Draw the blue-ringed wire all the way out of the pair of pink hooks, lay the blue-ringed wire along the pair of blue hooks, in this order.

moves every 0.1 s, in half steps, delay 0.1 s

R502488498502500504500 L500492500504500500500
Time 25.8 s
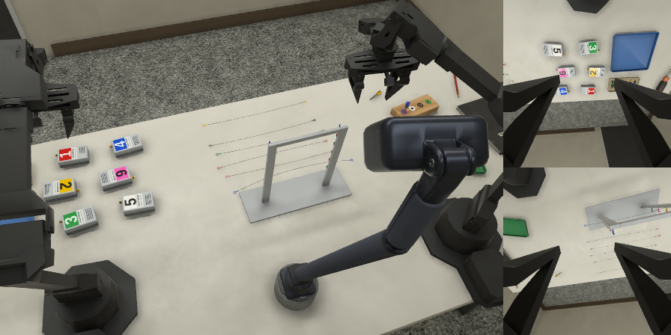C553 R572671426502600499403501477066 L404672393500600498403500478066

R504490500501496506500 L506496501504504498500
R508494505503490510500 L516500503506508497500
R513504511505480514500 L536510507511518493500
R523510518504472520500 L559520513515526489500
R530520525506466525500 L585534517517534485500
R535530533506464527500 L608548523517538485500
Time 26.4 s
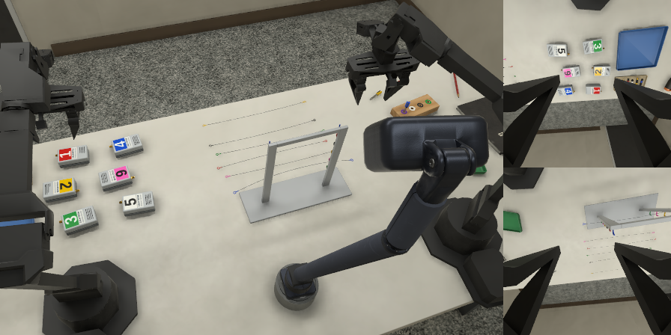C553 R573673428496600500406496465066 L409675394505600502401505486066

R535540535506462529500 L624558524517538483500
R531544535506462529500 L630560527519538484500
R530546531506462527500 L630558527520536482500
R526546528506464527500 L626556525520536482500
R524544526506464527500 L622554524518534481500
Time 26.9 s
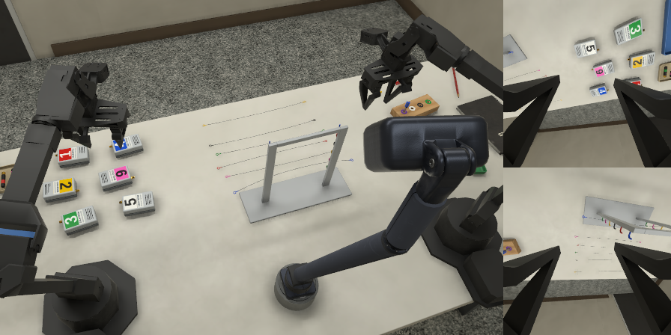C553 R578683434482598499419484443066 L431686399516598509402515510066

R520542524506464529500 L620556524515536483500
R518542520506462529500 L614556526515536483500
R515542515506462527500 L610556523517536483500
R511542513506462527500 L606554523518536481500
R505542510506464527500 L605552519516536481500
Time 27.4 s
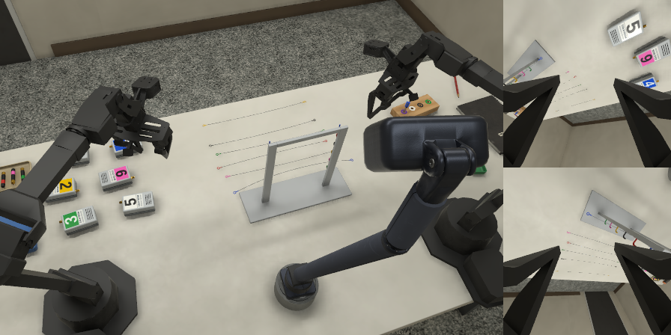C553 R583695439466594493445474421066 L455698404531594514411524538066

R501544508504464526500 L601550516516536481500
R498546506504464526500 L595550512516536481500
R494550503504462526500 L589548512516536481500
R490550501504462524500 L585548511516534481500
R486548497502464524500 L581544511516534481500
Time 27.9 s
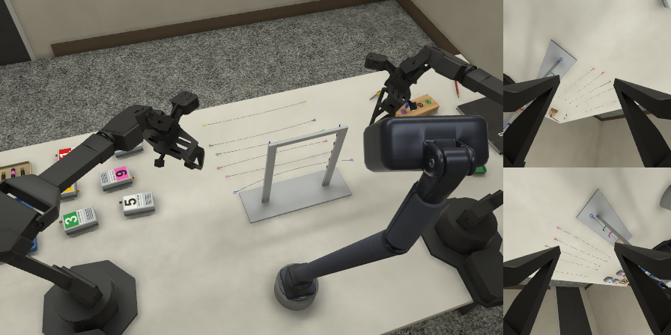C553 R583705440454588485474470408066 L474709407545588513427528562066

R482546495502464524500 L578542507516534481500
R479546490502464524500 L574540504516534481500
R477544488502462524500 L570538504516534481500
R475542486502462524500 L564536505516532481500
R475540484502462524500 L558532505516532481500
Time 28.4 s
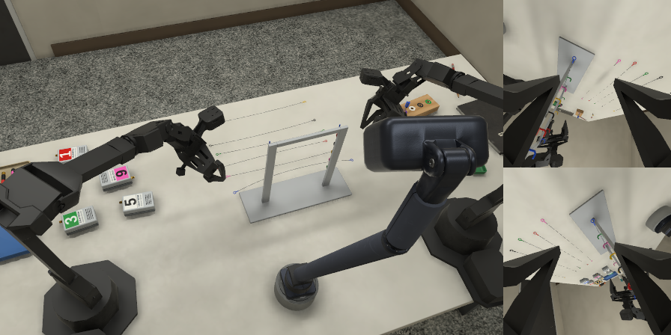C553 R579715439447580472505471405066 L488719408557581509448528581066

R475534484502464524500 L548528504514532481500
R477528484502464524500 L538522501514534481500
R479520484502466522500 L530514501511530483500
R485512487500472518500 L520506504509522485500
R489504491501482512500 L512498505507512489500
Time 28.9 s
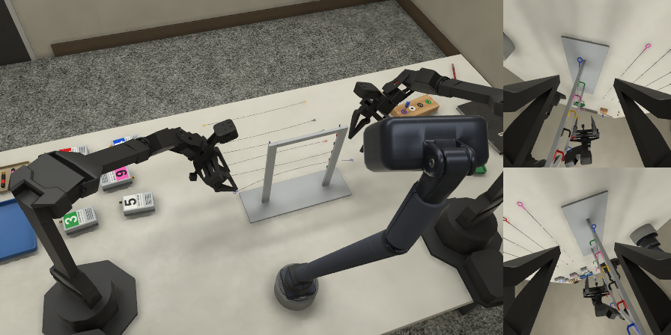C553 R576723436445573460533475409066 L496725407567574501472524593066

R490496495501490508500 L505492506505506492500
L503490506
hold
R492490501502498504490 L501490506502500498490
R488494495 L506494502
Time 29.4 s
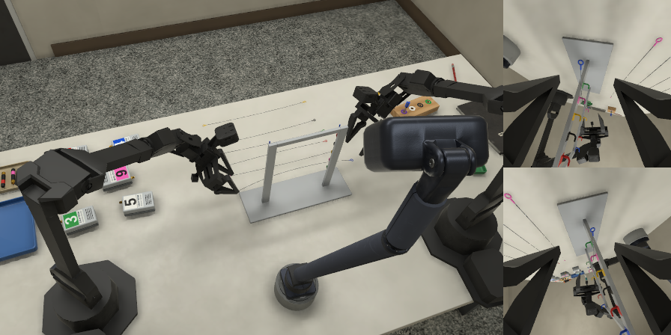C553 R575724435445571457539476411066 L497726407569572499477524594065

R483498485502498504479 L510502495500500500483
R478506472504496504500 L519508490500500498500
R473516462504494504483 L527514484498500496484
R471520463506494504500 L531516485497498494500
R471520467505496506483 L531516489497498494483
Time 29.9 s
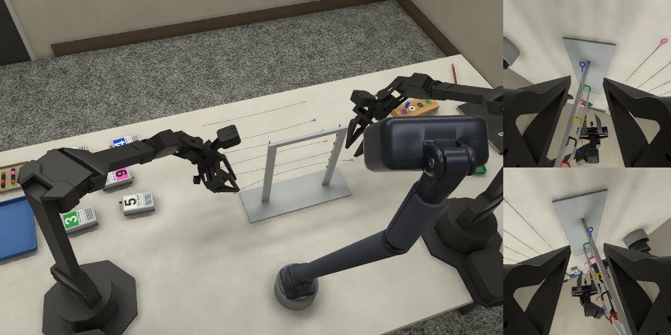C553 R573726432445571456540477411035 L499728406569572498477524594035

R474518476505496506500 L529512492499498494500
R480516480 L524510496
R485510487 L518506498500500496500
R491504491502498502500
hold
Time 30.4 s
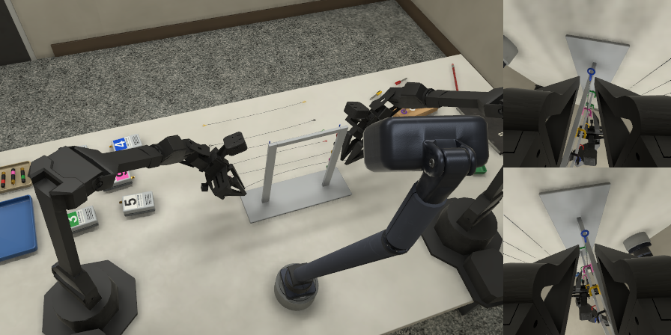C553 R569730427444571457543480412018 L503732405571570498476527593018

R494496498502500502482 L506492501502500496482
hold
hold
L504494498
hold
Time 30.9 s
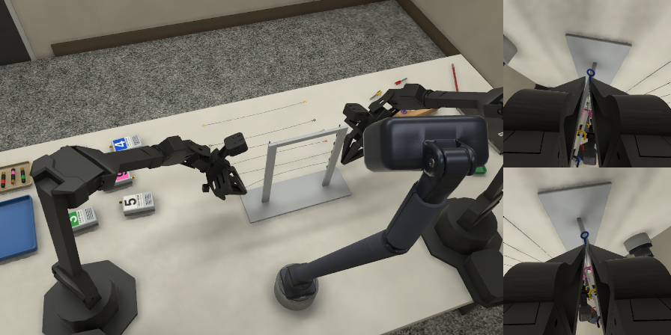C553 R568730427444571457543481412000 L504732405572570498476527593000

hold
hold
hold
hold
hold
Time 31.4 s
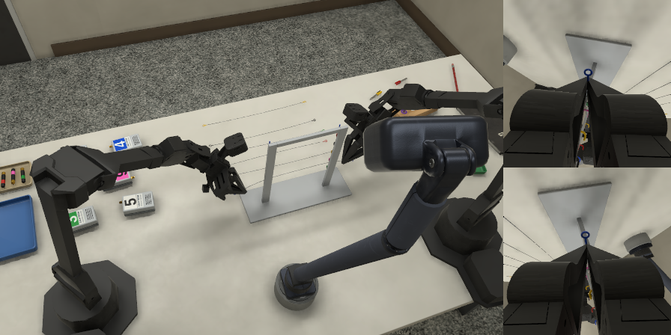C553 R568730427444571457543481412000 L504732405572570498476527593000

hold
hold
hold
hold
hold
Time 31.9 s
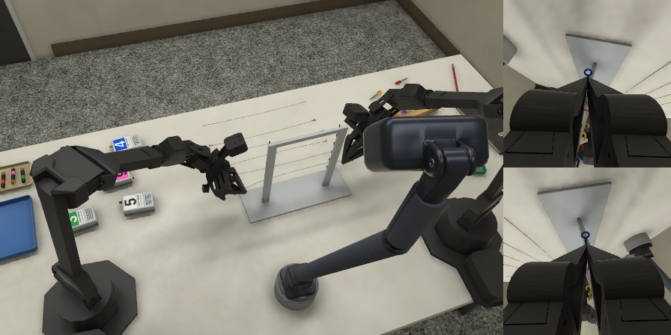C553 R568730427444571457543481412000 L504732405572570498476527593000

R496474502506498497500 L502470500501502506500
R496454504513498489500 L498450500501502514500
R497438510518498481500 L496428504500502520500
R501432516520498480500 L491416509502502520500
R498448518516498481500 L491432515500502520500
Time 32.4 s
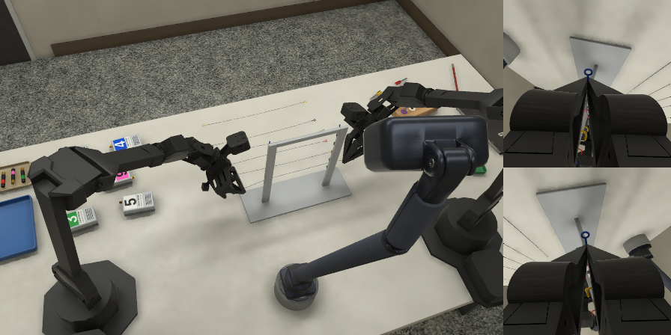C553 R569728426450576458542479412000 L503730404566575495474529592000

R498466524511498483500 L488456523501500516500
R497476540507502489500 L483472539501498510500
R497480556504504494500 L480478552
R499476562 L479472560502496502500
R503460564504506500500 L483456559
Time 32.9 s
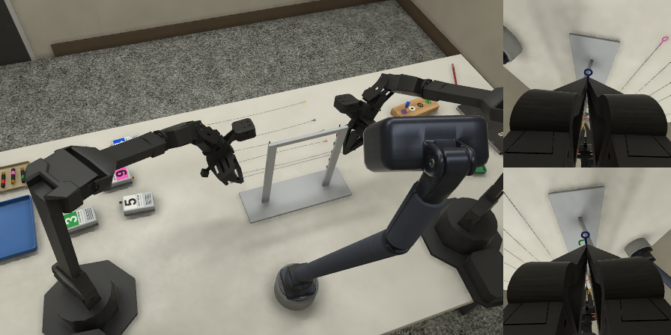C553 R568722429459583461541479411000 L501723407558581493472528592000

R507428555506506502500 L488420545504496498500
R512396543508506503500 L491388533506498499500
R515376533 L492368525
R518362528 L492354521508498497500
R518360526 L488350519
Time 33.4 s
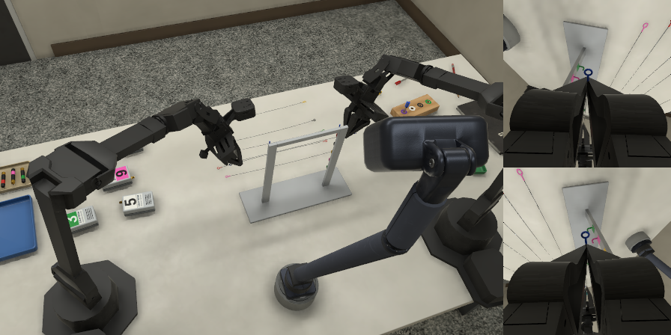C553 R567709436459583462540478411000 L501710413557582493471529591000

R516366519 L489356515
R518392503506502502500 L494378499508498497500
R519420488506500502500 L501404484508500497500
R517448485 L502432480
L499450484
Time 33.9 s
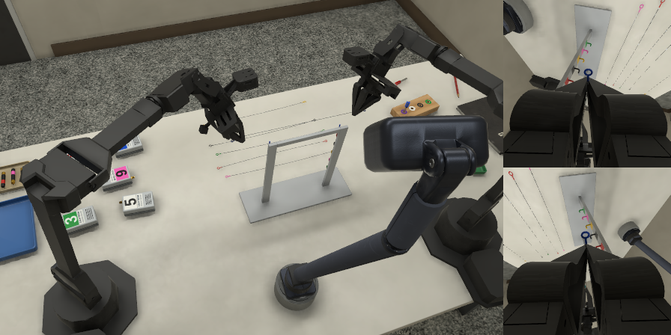C553 R568692435459583461540478411000 L502693414558581493471529591000

hold
hold
hold
R513482489506502502500 L498474482506500499500
R516484475504500504500 L503480464506502501500
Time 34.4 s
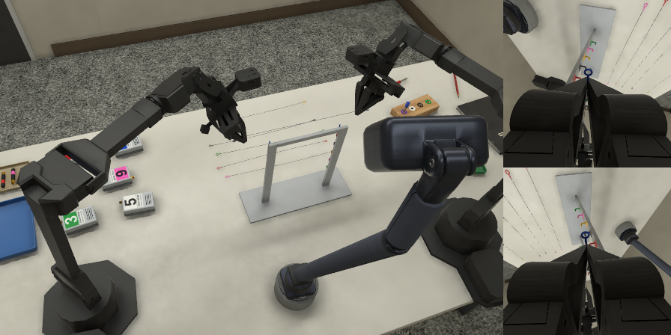C553 R569690434460583461541478411000 L502691411557582493471528592000

R519486461504498504500 L506484448504502500500
R517488459 L507486446
R515494469 L503490460
R512504481 L500498476
R504522494502502502500 L499516492502498498500
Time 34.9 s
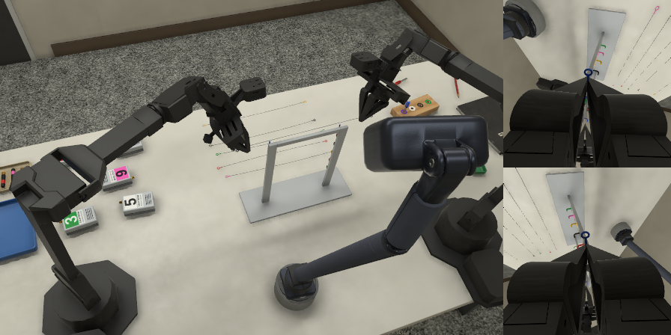C553 R571690428460582461543479412000 L504692404556583492472528592000

R498536502500502500500 L498530504500498498500
R496536504 L499530506
R496530504 L501528506
R496518502 L501516506
hold
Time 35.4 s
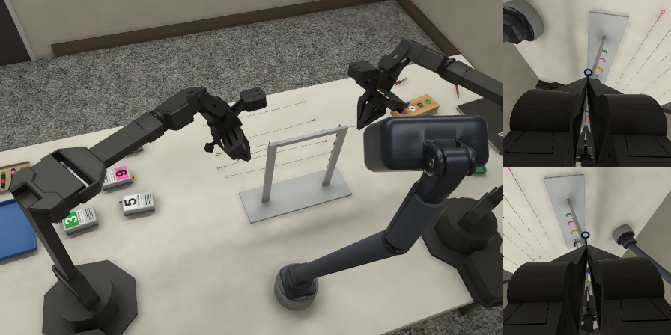C553 R571697427460583461541478412000 L505698403556583492472528592000

hold
hold
R500498500500498502513 L498496502500500500513
hold
hold
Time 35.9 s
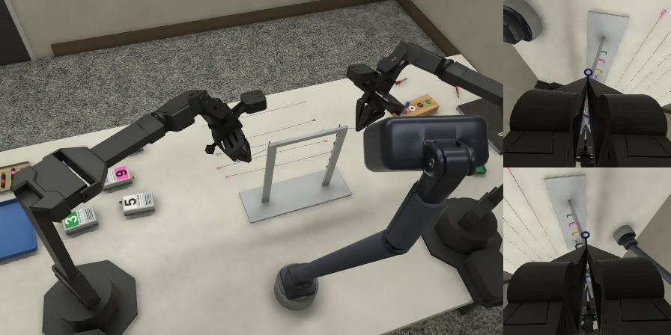C553 R570698427460583461541478412000 L505699404556582492472528592000

L500492504502500498500
R500494500500500502511 L500490504502500498511
hold
hold
hold
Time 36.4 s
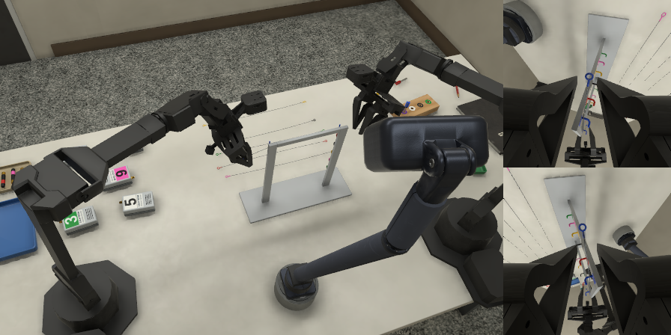C553 R570698427460583460542478412024 L505700403555583491472529592024

R500494500502500502540 L500486504502500496540
R504486504502500502540 L494480503502500496540
R511476509502500502533 L486468503502500496533
R530458523 L464450501
R547442538 L442432499
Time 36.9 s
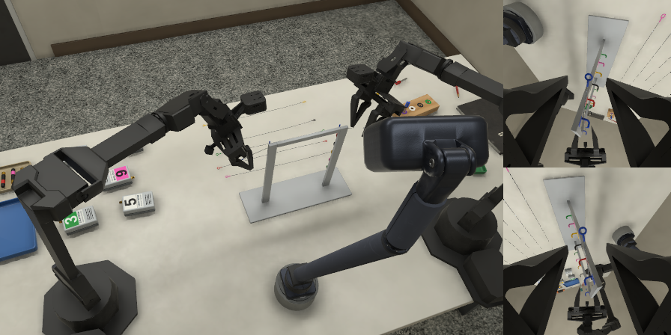C553 R571698427461583459542477412055 L504700403554583490472530591056

R570434550 L418420493
R586434551 L403424486506498495500
R583444543 L409442478
R570456530 L426458478
R543468518 L453472482
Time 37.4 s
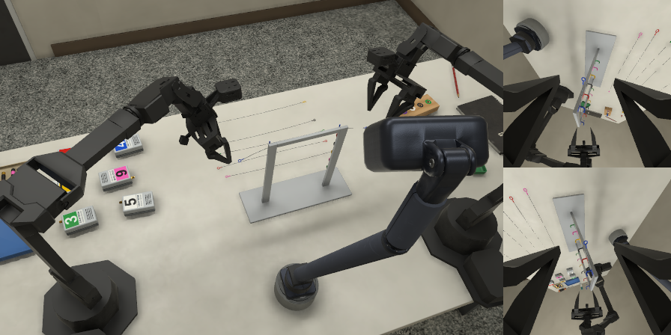C553 R585690436461582459541475412066 L488690402555583491471529591066

R521474508
hold
hold
hold
L498482496
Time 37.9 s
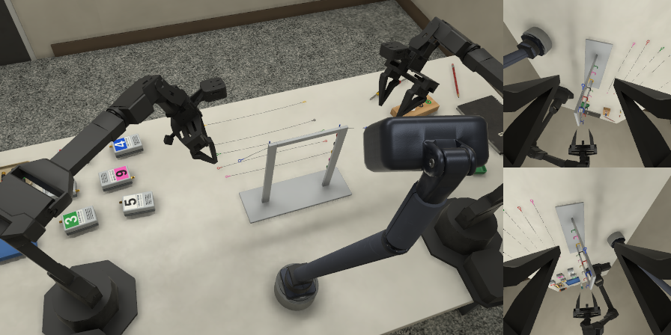C553 R589690437461582458541475412066 L484690401555583491471530591066

hold
hold
hold
hold
hold
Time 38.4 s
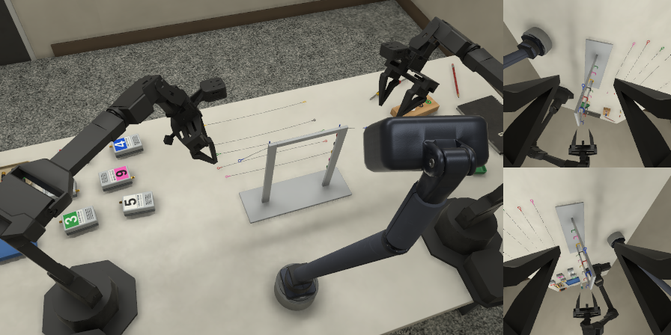C553 R589690437461582458541475412066 L484690401555583490471530591066

hold
hold
hold
hold
hold
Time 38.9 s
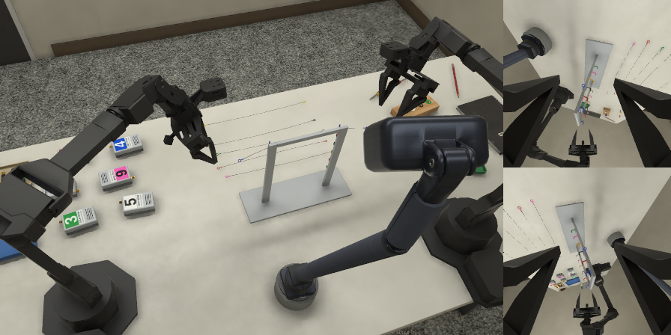C553 R589689437461582458541475412066 L484690401555583490471530591066

done
